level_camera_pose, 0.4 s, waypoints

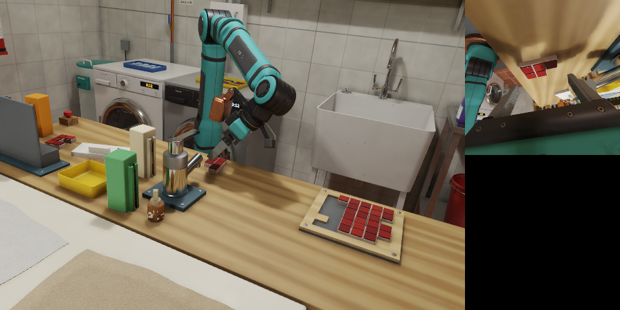R -4 380 909, -57 79 22, -36 0 -93, 97. Camera 441, 3 40 92, 100 -8 0
R499595477443579522464500407097

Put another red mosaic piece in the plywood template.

R499604477443579523463500407097
